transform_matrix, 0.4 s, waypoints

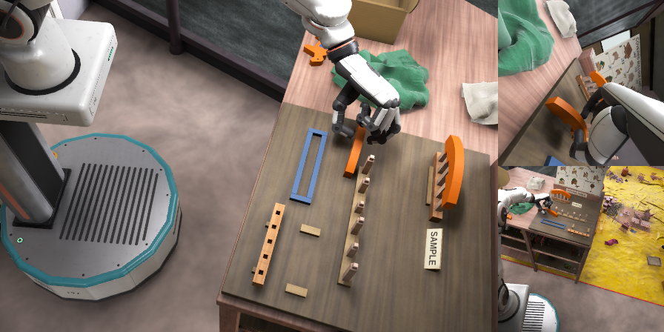R 806 -139 57, -8 -55 -83, 96 -28 9, 15, tips 24 40 155, 25 90 157, 9 63 92, -14 60 82, -31 58 75. Base. Camera 554 -720 838, 1 54 -84, 100 6 5
matrix: 0.279 0.957 -0.081 0.806 0.787 -0.277 -0.552 -0.139 -0.550 0.091 -0.830 0.057; gripper: 0.015; thumb: 0.024 0.040 0.155; index: 0.025 0.090 0.157; middle: 0.009 0.063 0.092; ring: -0.014 0.060 0.082; little: -0.031 0.058 0.075
base: 0.000 0.000 0.000

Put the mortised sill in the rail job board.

matrix: 0.274 0.959 -0.073 0.792 0.785 -0.267 -0.560 -0.157 -0.556 0.096 -0.826 0.091; gripper: 0.018; thumb: 0.025 0.039 0.155; index: 0.024 0.094 0.156; middle: 0.009 0.062 0.104; ring: -0.014 0.058 0.091; little: -0.030 0.056 0.081
